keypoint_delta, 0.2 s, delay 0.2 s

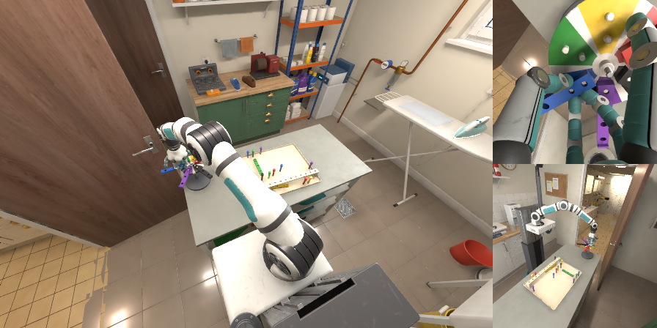R -367 744 592, -2 100 1, 39 1 -92, 16, tips 0 -17 145, 89 -29 145, 9 13 145, -9 13 145, -88 -29 145. Base. Camera 933, 0 78 63, 100 0 0

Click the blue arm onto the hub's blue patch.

R501516499506499485494499513t500532474i501500500m489476482r512474480l500500500 B500500500
